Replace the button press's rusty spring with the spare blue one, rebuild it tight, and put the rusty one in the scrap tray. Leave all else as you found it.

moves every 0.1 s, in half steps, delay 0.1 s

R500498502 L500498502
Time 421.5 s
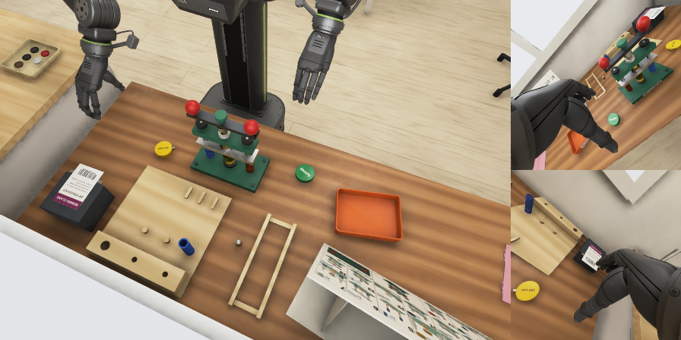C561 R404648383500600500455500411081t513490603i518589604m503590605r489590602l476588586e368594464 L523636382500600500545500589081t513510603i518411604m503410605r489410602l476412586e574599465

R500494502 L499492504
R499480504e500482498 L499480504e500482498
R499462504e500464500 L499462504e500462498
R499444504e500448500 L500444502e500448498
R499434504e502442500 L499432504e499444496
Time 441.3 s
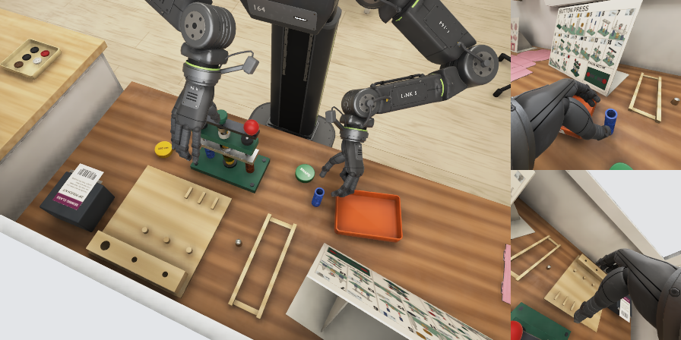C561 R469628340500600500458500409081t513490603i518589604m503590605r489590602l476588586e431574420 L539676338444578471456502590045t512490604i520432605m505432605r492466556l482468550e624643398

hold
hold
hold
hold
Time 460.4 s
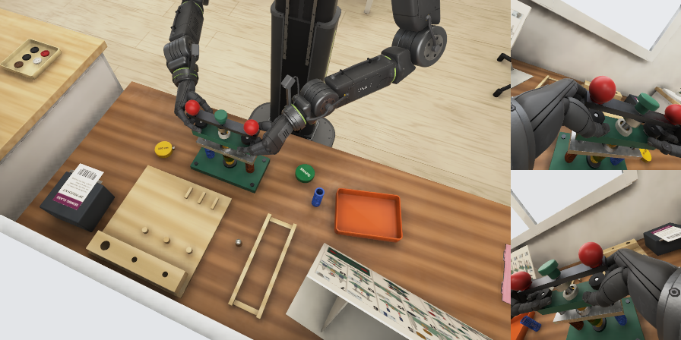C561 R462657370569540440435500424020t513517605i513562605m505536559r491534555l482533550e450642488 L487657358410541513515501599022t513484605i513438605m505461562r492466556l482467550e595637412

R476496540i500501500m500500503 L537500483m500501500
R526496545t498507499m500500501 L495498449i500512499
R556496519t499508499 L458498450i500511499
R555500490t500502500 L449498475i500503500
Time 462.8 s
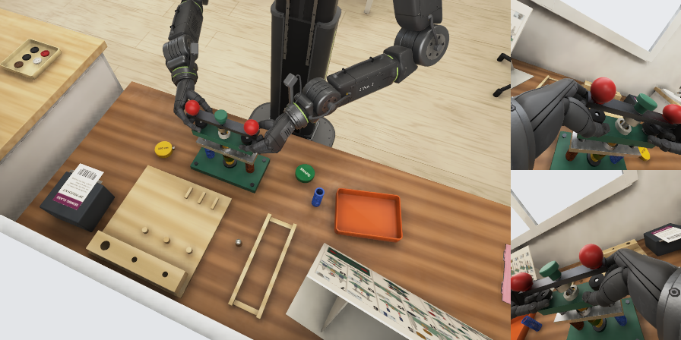C561 R461656370570540440435500424020t513517605i513563605m505536561r491534555l482533550e449642489 L487656358410541513515501599021t513484605i513439605m505463562r492466556l482467550e596636412

R481498533 L533500486
R523498535t499505499i500501500 L498500465i500507500
R548498515t499505499 L467498466i501506500
R544500493t500502500 L458498483i500502500e463510473
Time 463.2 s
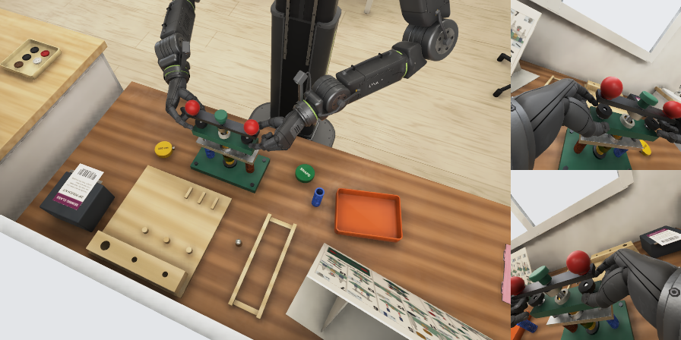C561 R458656373570540441435500424021t513515605i513562605m505536562r491534555l482533550e445640492 L492656358410541513515501599021t513484605i512437605m505464562r492466556l482467550e600634413

R516500470 L474498516i500499500e479512506
R485500465t500499500i501493500 L497498540t501496499i500499500
R453498489i501494500 L537498539t501496499
R437498519i500499500 L565498522t500499500
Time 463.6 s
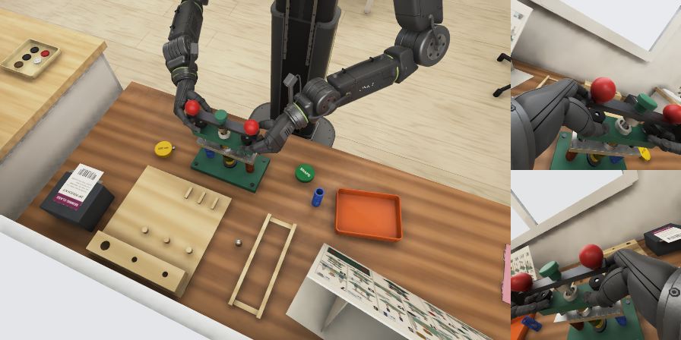C561 R461656370570540441435500424020t513517604i513563605m505536561r491534555l482533550e449642489 L487656358410541513515501599021t512484605i513438605m505463562r492466556l482467550e596636412

R446498530 L561500507
R467498522t499507500 L539500505i500507499
R486498510 Li500503500
Rt500502500
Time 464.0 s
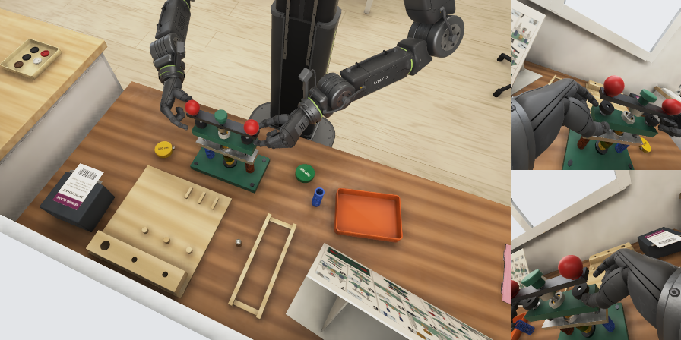C561 R453656373570540441435500424021t513515604i513562605m505536563r491534555l482533550e441639491 L496656361410541513515501599020t513483605i513438605m505464562r492466556l482467550e604633415

hold
Rt500499500 L501498502i500499500
R518498505 L489498491
R547500511 L466498468
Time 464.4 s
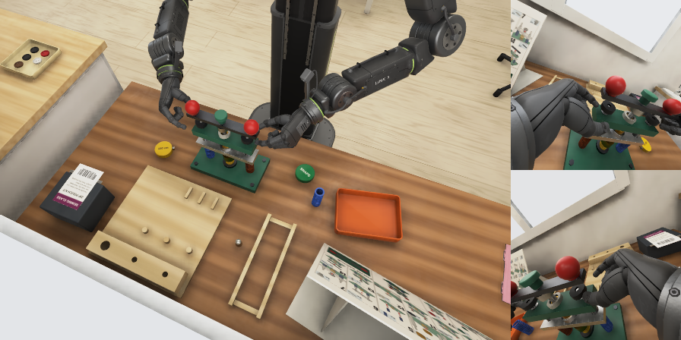C561 R453656373570540441435500424019t513517604i513562605m505536563r491534555l482533550e440639491 L496656361410541513515501599020t513483605i513438605m505464562r492466556l482467550e604633415

R565500508 L449498461
R563498496 L446498472
R537498478 L459498502
R504498463 L481498535
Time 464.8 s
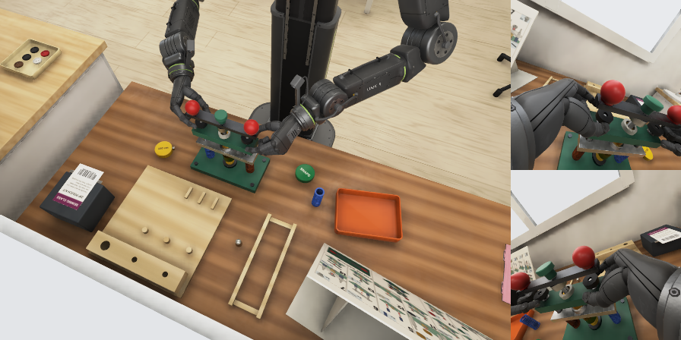C561 R460656373569540440435500424022t513517604i512566605m505536563r491534555l482533550e449641492 L490656356410541514515501599024t512487605i513437605m505464562r492466556l482467550e598635410

R471500471i501494500 L511500545t501495500
R448498499 L547500532
R464498525i500499500 L546500501
R503498537i500501500 L517498472i499506500
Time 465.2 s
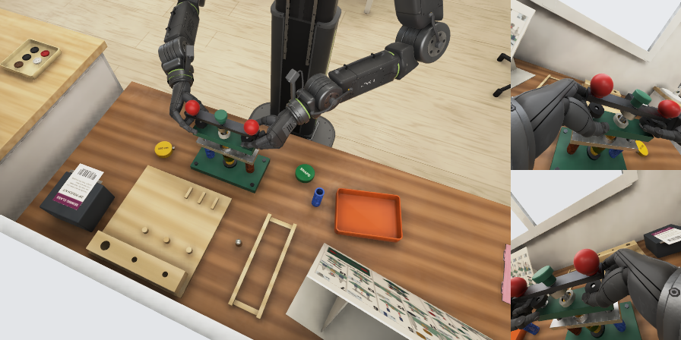C561 R459656369570540441435500424023t514513605i513562605m505536562r491534555l482533550e447641488 L490656361410541513515501599023t513483605i513432606m505464562r492466556l482467550e598636415

R537498527t499507499 L480498462i500508499
R549500504 L459498473t500501500i500504500
R530500483t500501500i500499500 L465500500i500501500
R502498464i500494500 L482500532t501497499i500499500
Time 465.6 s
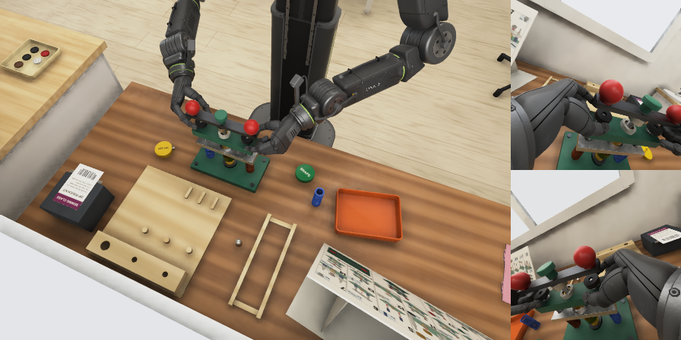C561 R461656373569540440435500424022t513517604i512567605m505536563r491534555l482533550e449641492 L489656356410541514515501599023t512487605i513439605m505464562r492466556l482467550e597635410

R471498473 L512498542t501495499
R448498501 L547498532t500497500
R462498526 L546498501t500499500
R503498537i500501500 L517498472e515482464
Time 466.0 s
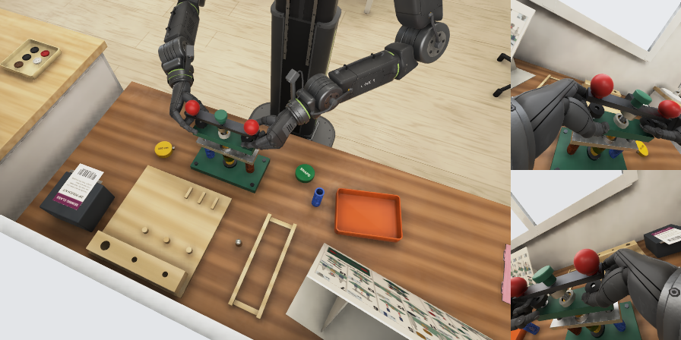C561 R459656369570540441435500424023t514513605i512562605m505536562r491534555l482533550e447641488 L490656360410541513515501599022t513483604i513433606m505464562r492466556l482467550e598636415

R537498527t498506499 L479498463t500501500i500506500
R549500504t499503500 L458500471i500502500
R532500480t500501500i500499500 L465500500
R502498464i501494499 L484498532
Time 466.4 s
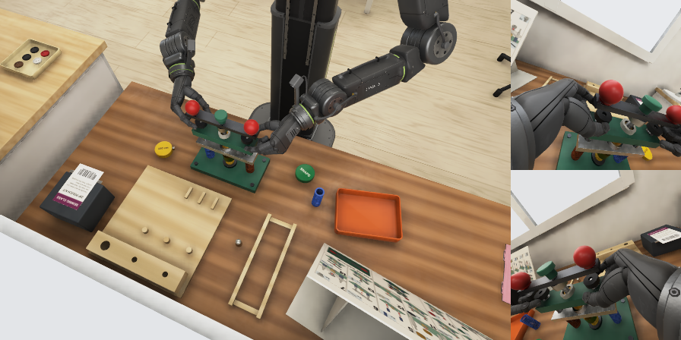C561 R461656373569540440435500424022t512517604i512567606m505536563r491534555l482533550e449642492 L489656356410541514515501599023t513487605i513438605m505464562r492466556l482467550e598635410

R471498473t500499500i501493499 L515498544t500494500i500499500
R448498501i500498500 L547498532t500497500
R462498526 L546500501t500499500
R503498537i500501500 L515500473i500506500
